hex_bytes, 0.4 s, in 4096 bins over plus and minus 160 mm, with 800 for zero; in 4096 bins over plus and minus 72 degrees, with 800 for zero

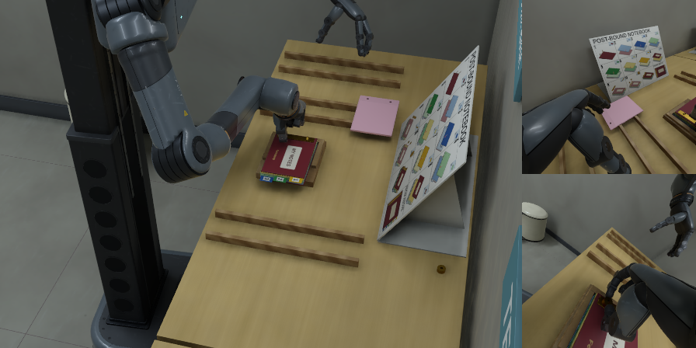R 38 1241 1512, 0 100 0, 28 0 96, 4, tips 16 31 107, 25 59 109, 6 45 63, -14 43 56. L 186 1130 1735, -25 88 -41, -90 -5 43, 96, tips 17 12 122, 29 -105 124, 6 -107 125, -18 -107 121. Base. Camera 1288, -1 67 74, 100 2 0

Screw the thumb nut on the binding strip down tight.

8027E87F67FF80AC89FFF7F97BD80B80C837823800800800800800800800800800800800800000800800800800800800800800800800800800800800800
